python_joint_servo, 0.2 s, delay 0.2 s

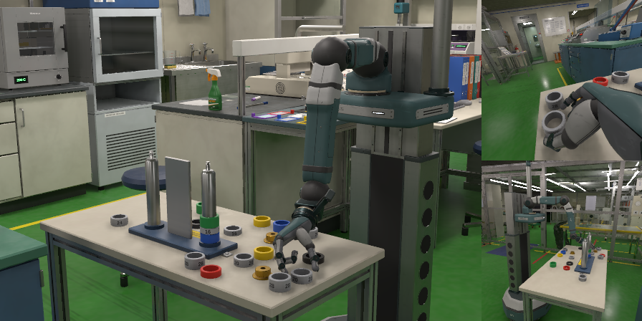R joints -19 79 90 -48 63, 656 242 24, 34 68 -64, 89 -45 -1, 39, tips 16 10 125, 15 84 126, 6 44 74. Torso joints 737. Base. Camera 1730 1159 593, -68 -70 -22, -72 70 -1
arm.servo_j([-0.327, 1.377, 1.576, -0.839, 1.108])
arm.gripper.move(0.039)
arm.move_thumb(0.016, 0.010, 0.125)
arm.move_index(0.015, 0.084, 0.126)
arm.move_middle(0.006, 0.044, 0.074)
torso.move(0.737)
base.move(0.000, 0.000, 0.000)

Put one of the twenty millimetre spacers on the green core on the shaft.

arm.servo_j([-0.336, 1.407, 1.531, -0.824, 1.108])
arm.gripper.move(0.032)
arm.move_thumb(0.016, 0.015, 0.125)
arm.move_index(0.015, 0.079, 0.126)
